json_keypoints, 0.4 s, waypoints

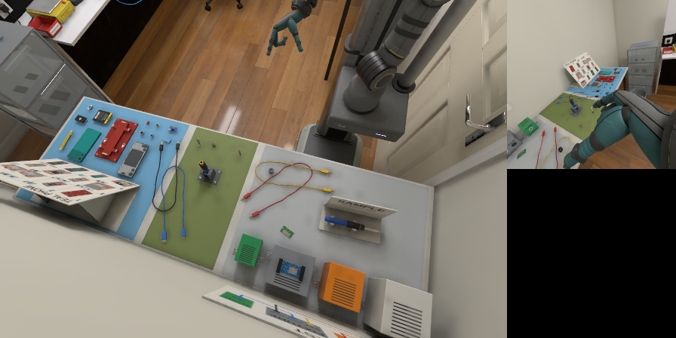R 177 -304 344, 80 27 -54, 22 -96 -16, 61, tips 13 -11 103, 13 89 104, 5 37 62. Base. Camera 786 -166 900, -34 -18 -92, -31 95 -7
{"arm": {"points": [81.5, -336.0, 409.2, 168.2, -264.7, 350.8, 185.7, -342.5, 337.5], "thumb": [12.7, -10.6, 103.2], "index": [13.2, 88.8, 103.9], "middle": [5.3, 36.8, 62.4]}, "base": [0.0, 0.0, 0.000]}

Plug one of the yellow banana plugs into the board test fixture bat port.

{"arm": {"points": [82.2, -336.9, 409.0, 168.8, -265.4, 350.6, 186.2, -343.1, 337.2], "thumb": [12.6, -10.3, 103.3], "index": [13.8, 89.0, 104.3], "middle": [5.3, 37.0, 62.9]}, "base": [-13.8, 33.9, 0.000]}
